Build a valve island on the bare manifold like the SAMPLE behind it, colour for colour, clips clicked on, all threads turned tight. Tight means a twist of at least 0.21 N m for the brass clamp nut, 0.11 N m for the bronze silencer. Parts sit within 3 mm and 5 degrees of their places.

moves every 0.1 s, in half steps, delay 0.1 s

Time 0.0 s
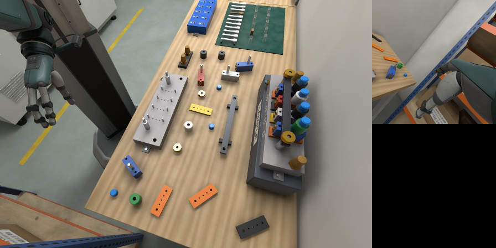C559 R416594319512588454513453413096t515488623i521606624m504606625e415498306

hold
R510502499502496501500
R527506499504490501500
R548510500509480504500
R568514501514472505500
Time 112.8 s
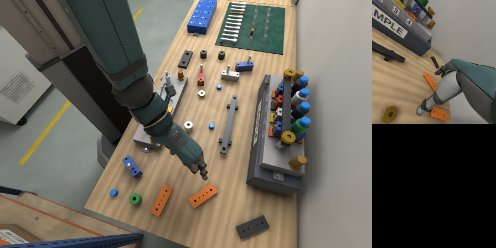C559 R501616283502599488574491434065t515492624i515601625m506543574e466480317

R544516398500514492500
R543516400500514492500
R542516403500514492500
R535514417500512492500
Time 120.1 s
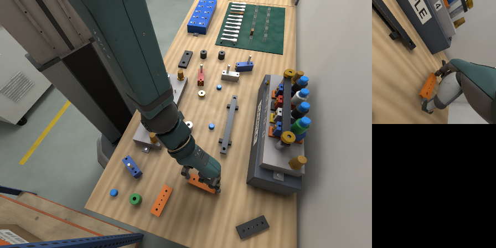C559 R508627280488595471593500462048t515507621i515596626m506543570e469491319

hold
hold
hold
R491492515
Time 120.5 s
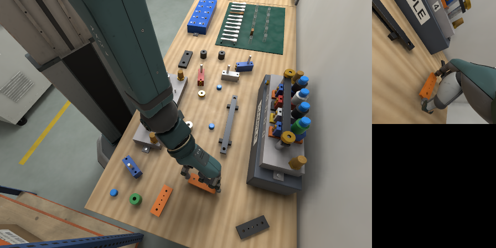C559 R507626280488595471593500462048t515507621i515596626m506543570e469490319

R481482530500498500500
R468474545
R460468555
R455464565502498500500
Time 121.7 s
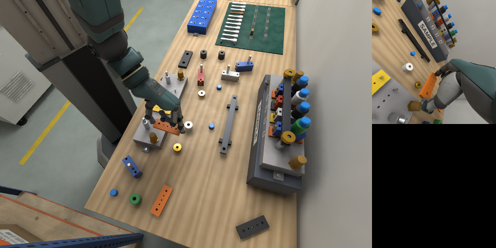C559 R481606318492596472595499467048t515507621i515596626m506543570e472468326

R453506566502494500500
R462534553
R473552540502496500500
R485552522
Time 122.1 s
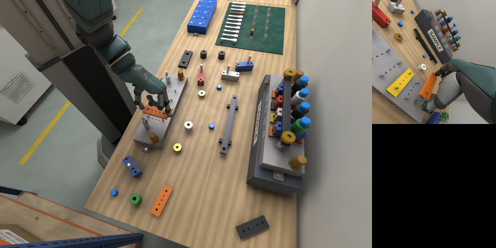C559 R473613330493596473596499471048t515507621i515596626m506543570e476479327

R494540510
R499522502
hold
R500500500
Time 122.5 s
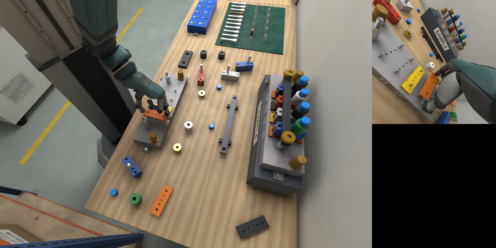C559 R472617330493596473596499471048t515507621i515596626m506543570e477485327

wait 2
R496502499496496499500
R494504500492494500500
R494506500494496500500
R496506499496498499500
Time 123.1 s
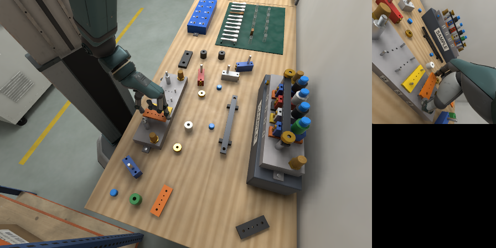C559 R471617330494595469596498474048t515507621i515596626m506543570e477487327

R498508500
R498510500
hold
hold
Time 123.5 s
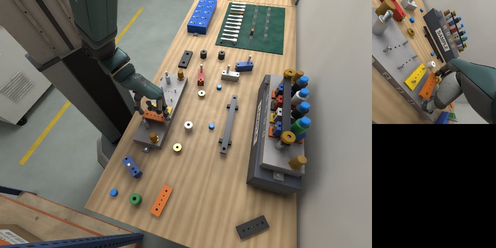C559 R471619330495595468597497474046t515508620i515595627m506543570e477490327

R500500500
hold
hold
hold
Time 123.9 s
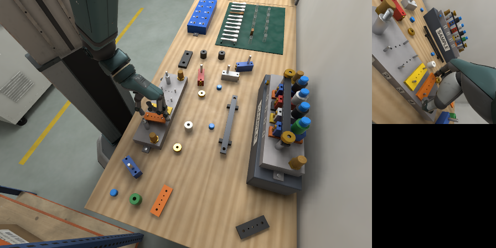C559 R471619330495595468597497474045t515509620i515595627m506543570e477490327

hold
hold
hold
hold
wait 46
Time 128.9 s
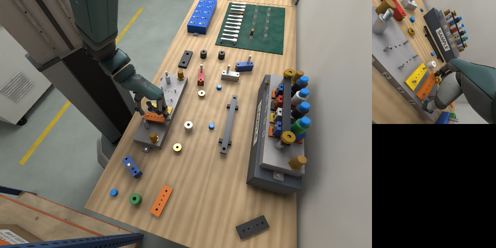C559 R471619330494595468597497474045t515509620i515595627m506543570e477490327

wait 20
R500504500
R500510500
R500514500
R500512500
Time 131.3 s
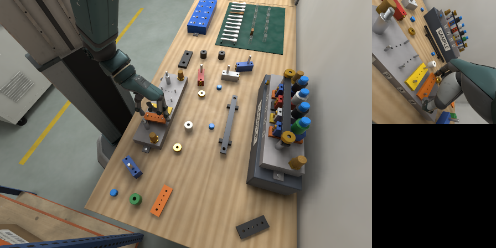C559 R471620330494595468597497474046t515509620i515596627m506543570e477491327

hold
R500502500
hold
hold
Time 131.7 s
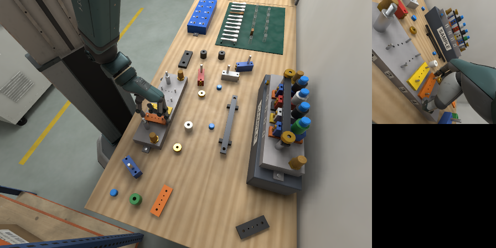C559 R471622330494595468597497474046t515509620i515595627m506543570e477492327

Rt501500500
Rt500497502i500503499m500500501
Rt500490504i500504499m500500503
Rt500485504i500506499m500500504
hold
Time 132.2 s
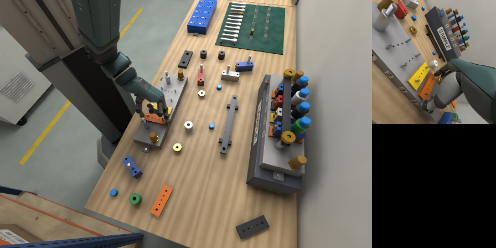C559 R471622330494595468597497474060t515496625i515599626m506543573e477492327

Rt500494500
hold
hold
R500496500
R500478498500502500500
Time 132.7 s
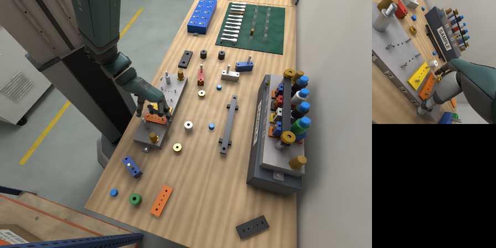C559 R471621330494595468597497474064t515493624i515601625m506543574e477492327

R499458490502504500500
R502438468503512497500
R505430445505522495500
R505446422506530492500
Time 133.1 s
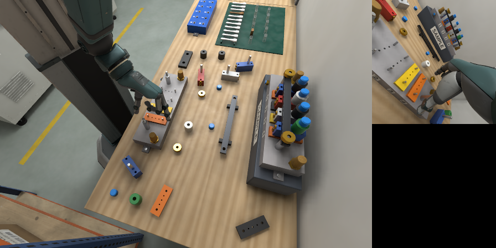C559 R472608322494596471593495463064t515493624i515601625m506543574e473478324

R504474408506534490500
R506500400506534490500
R507514395508534490500
R506522391507534488500
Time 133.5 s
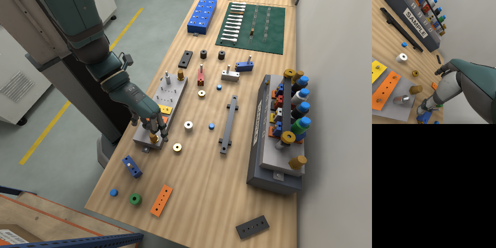C559 R474609302494597478580491441064t515493624i515601625m506543574e463472316

R504524392507534486500
R504524392505532486500
R504522392505530488500
R506522391505528488500
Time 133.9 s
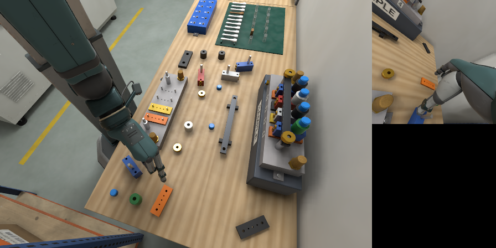C559 R475613282498599483566488426064t515493624i515601625m506543574e455476309

R504522394505526486500
R503522396503526487500
R503522404503522487500
R502522427502516491500
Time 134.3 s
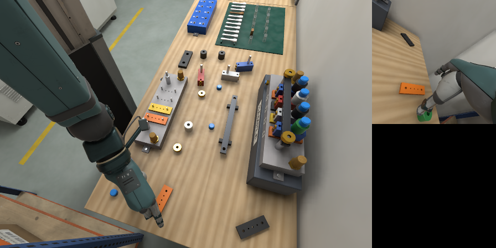C559 R476618261505599486550486414064t515493624i515601625m506543574e449483304

R501520454500510494500
R499512480
R499504494500502498500
hold
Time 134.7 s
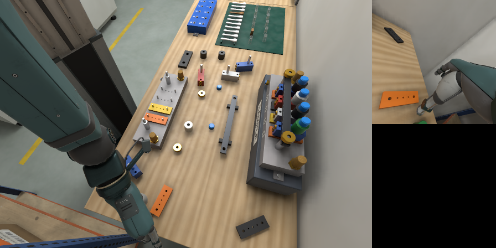C559 R477621255507599487545485412064t515493624i515601625m506543574e448487303

hold
hold
R499516502
R498532500
R503534495
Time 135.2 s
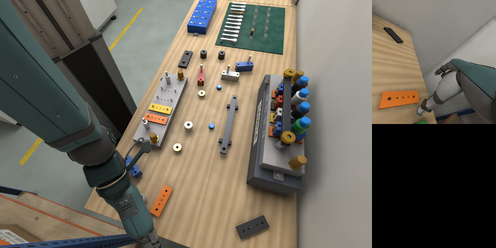C559 R476624255507599486545485412064t515493624i515601625m506543574e448491303

R509526487
R520516481500498500500
R529506474
R534500473500496500500
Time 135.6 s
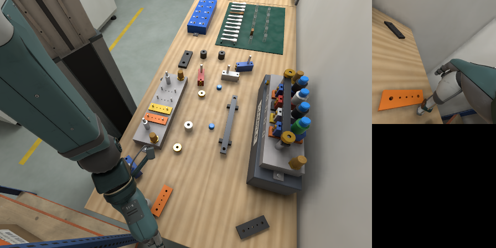C559 R480628251507599487546485412065t515493624i515601625m506543574e448496303

R537498476500496500500
R539498482500494500500
R540500488500494500500
R542500494500494500500
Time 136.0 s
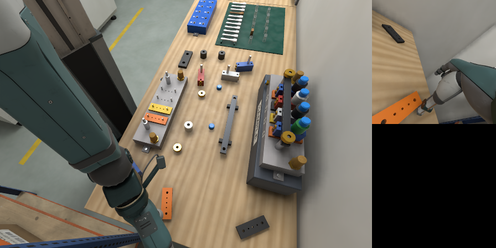C559 R487628247507599487549485414065t515492624i515601625m506543574e451498305

R538500497500494500500
R535500499500494500500
R530500503
R517500504
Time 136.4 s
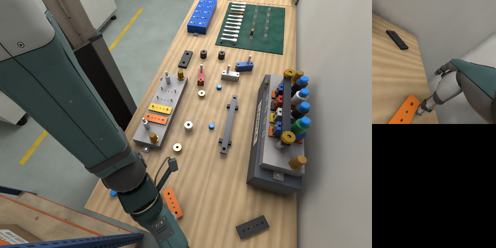C559 R495628247508599488552485416065t515492624i515601625m506543574e454500307

R505498503
R497486505500500500500
R491474513500500502500
R485478537505498505500
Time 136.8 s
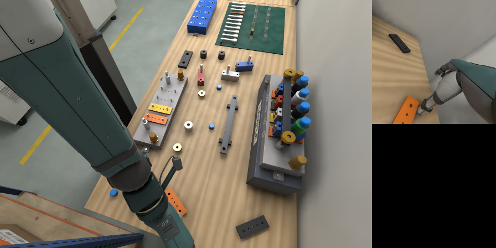C559 R496626248508599488553485416065t515492624i515601625m506543574e454496307

R481492563510496508500
R482500575513494509500
R485502572513494511500
R487502557510494508500
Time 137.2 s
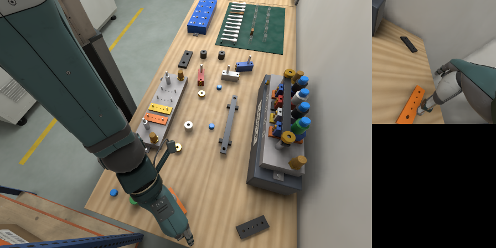C559 R492624261503600495556494417065t515492624i515601625m506543574e456489308

R491502539508496506500
R497500519
R500500506
hold
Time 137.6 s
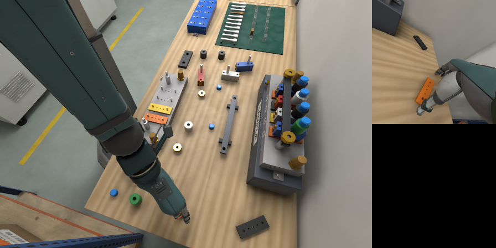C559 R490625268499600499558500419065t515492624i515601625m506543574e457487309

hold
hold
R498510500
R496522501499498502500
R496528499
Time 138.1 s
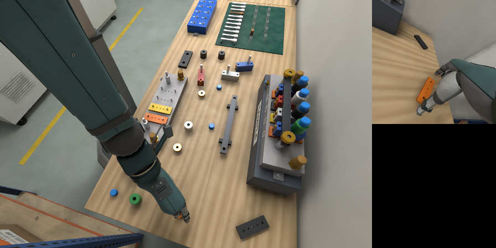C559 R489627268499600499558500419065t515492624i515601625m506543574e457489308

R496524499499498502500
R498514500
hold
hold
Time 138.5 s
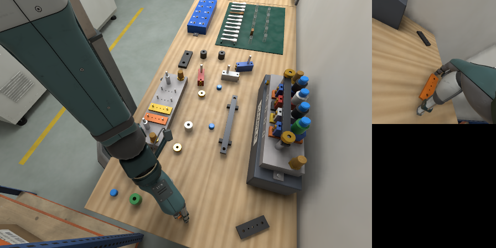C559 R489630268498600499559500419065t515492624i515601625m506543574e457492308

Rt501504500i500494500
hold
Rt500504500i499495500
Rt500504500i500494500
R500502500500500500500t500505500i500494499
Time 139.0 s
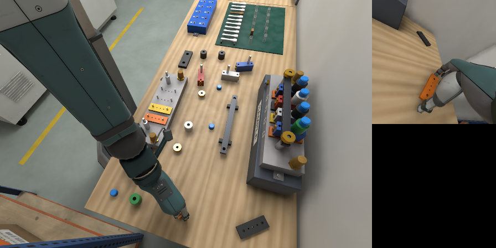C559 R489630268498600499559500419057t515497625i515595625m506543574e457492308

Ri500494498
Rt500504500i500493493
Rt500501500i500496497
Rt500503500i500498502m500500499
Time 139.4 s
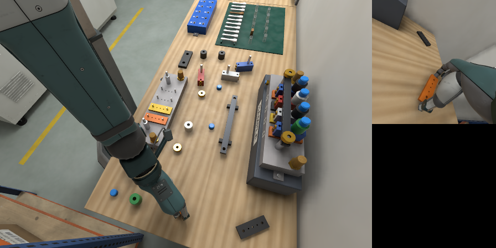C559 R489630268498600499559500419052t515498624i515588620m506543574e457492308

Rm500500498
Rt500505501i500496501m500500497
hold
hold
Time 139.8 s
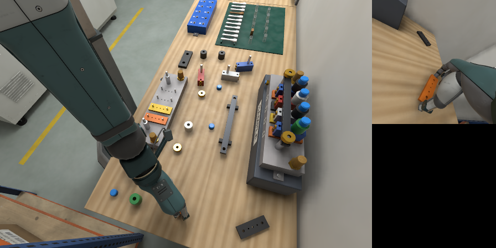C559 R489630268498600499559500419052t515499624i515589623m506543572e457492308

R500496500
R500490500
R500486500
R500486500
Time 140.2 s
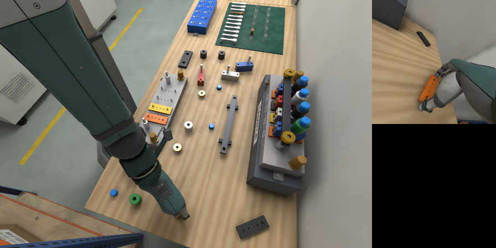C559 R489629268498600499559500419052t515499624i515589623m506543571e457491308

R500486498
R500488500
R500492500
hold
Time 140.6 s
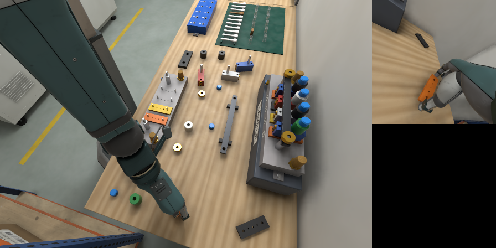C559 R489626268498600499559500419052t515499624i515589623m506543571e457488308

hold
hold
R500492515500498500500
R498484532500496500500
